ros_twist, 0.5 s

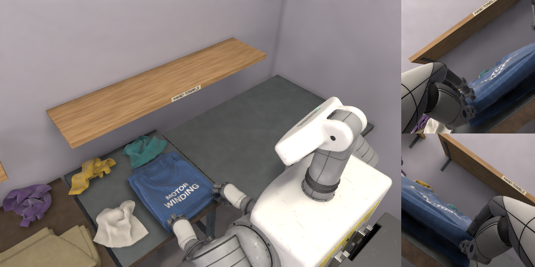R 466 -101 57, 65 8 -75, 75 9 66, 3, tips 18 44 132, 18 64 136, 6 62 135, -12 55 131. L 461 101 55, 65 -9 -76, -75 9 -65, 1, tips 18 -47 132, 28 -64 136, 6 -64 136, -12 -61 133. Base. Camera -101 453 1139, 57 -47 -67, -64 -77 0

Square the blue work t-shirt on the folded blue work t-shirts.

right_twist: {linear: {x: -0.015, y: -0.001, z: -0.003}, angular: {x: -0.02, y: 0.23, z: 0.00}}
right_gripper: {position: 0.015}
right_thumb: {thumb_x: -0.011, thumb_y: -0.084, thumb_z: 0.037}
right_index: {index_x: 0.009, index_y: 0.052, index_z: 0.020}
right_middle: {middle_x: 0.001, middle_y: 0.032, middle_z: 0.012}
right_ring: {ring_x: 0.001, ring_y: 0.031, ring_z: 0.003}
left_twist: {linear: {x: -0.017, y: 0.000, z: -0.003}, angular: {x: 0.04, y: 0.24, z: 0.00}}
left_gripper: {position: 0.013}
left_thumb: {thumb_x: -0.011, thumb_y: 0.085, thumb_z: 0.037}
left_index: {index_x: 0.006, index_y: -0.048, index_z: 0.018}
left_middle: {middle_x: 0.001, middle_y: -0.030, middle_z: 0.011}
left_ring: {ring_x: 0.000, ring_y: -0.019, ring_z: -0.001}
cmd_vel: {linear: {x: 0.000, y: 0.000}, angular: {z: 0.000}}
